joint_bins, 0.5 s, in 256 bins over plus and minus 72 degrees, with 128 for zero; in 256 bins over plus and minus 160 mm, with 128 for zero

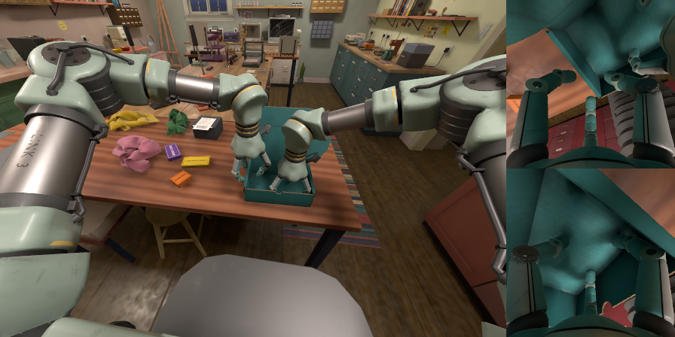R joints 113 13 -125 95 -86 72 45, 492 -52 18, -1 0 -100, -100 -7 1, 71, tips 0 -44 146, 38 21 147, -38 21 147. L joints 114 23 -110 100 -99 90 -46, 486 81 96, 4 0 -100, -3 -100 0, 48, tips 0 32 147, 28 -17 146, -28 -16 147. Torso joints 289. Base. Camera 103 12 470, 73 11 -68, 14 -99 0

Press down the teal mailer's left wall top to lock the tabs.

128 128 128 128 128 128 128 147 128 128 128 129 129 128 128 128 128 128 126 128 126 129 128 123 87 128 128 128 128 128 128 128 128 128 128 128 128 128
